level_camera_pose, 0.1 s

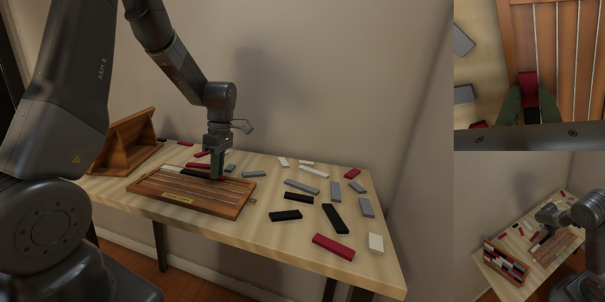R -30 310 603, -7 99 -14, -39 -15 -91, 23. Base. Camera 342, 0 37 93, 100 0 0
R493577401493599486461485409023 B500500500

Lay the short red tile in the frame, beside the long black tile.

R493577401494599486461485409035
